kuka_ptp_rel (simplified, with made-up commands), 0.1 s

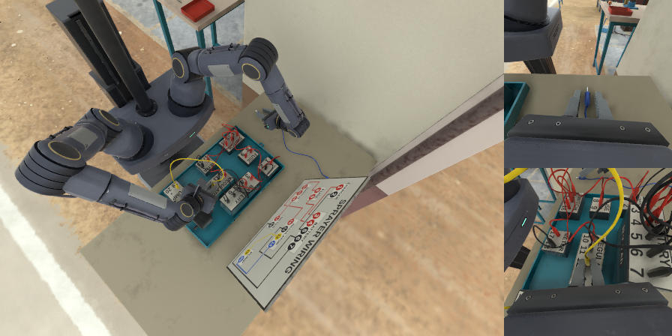R joints 5 40 7 103 23 51 -120, 427 -55 72, -19 67 -72, 96 27 0, 10. L joints -3 55 -31 88 -13 89 -16, 321 344 30, -84 7 -54, 8 100 0, 26. Torso joints 470. Base. Camera 689 -186 946, -22 31 -93, 73 68 5

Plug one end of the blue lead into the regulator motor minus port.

R: PTP_REL {A1 0.30, A2 0.71, A3 0.04, A4 -0.07, A5 -0.03, A6 -0.50, A7 -0.44}
R: GRIP(0.1)
L: PTP_REL {A1 -0.03, A2 0.59, A3 0.15, A4 0.28, A5 -0.50, A6 -0.82, A7 -0.20}
